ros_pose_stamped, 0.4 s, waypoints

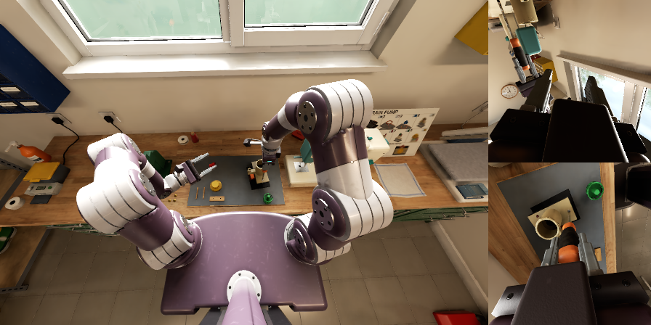R 379 -105 260, 2 0 -100, -100 6 -2, 29. L 394 145 263, 60 -80 -7, 76 54 35, 54. Base. Camera 10 0 889, 52 -1 -86, -2 -100 0
right_pose: {position: {x: 0.3790, y: -0.1051, z: 0.2597}, orientation: {x: -0.684, y: 0.729, z: -0.005, w: 0.007}}
right_gripper: {position: 0.0288}
left_pose: {position: {x: 0.3941, y: 0.1454, z: 0.2631}, orientation: {x: 0.438, y: 0.586, z: -0.191, w: 0.655}}
left_gripper: {position: 0.0542}
base: {forward: 0.0000, left: 0.0000, turn_left: 0.000}

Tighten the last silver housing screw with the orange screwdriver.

right_pose: {position: {x: 0.3767, y: -0.1066, z: 0.2593}, orientation: {x: -0.935, y: 0.356, z: -0.006, w: 0.008}}
right_gripper: {position: 0.0004}
left_pose: {position: {x: 0.3938, y: 0.1453, z: 0.2629}, orientation: {x: 0.437, y: 0.588, z: -0.193, w: 0.653}}
base: {forward: -0.0008, left: 0.0006, turn_left: 0.000}
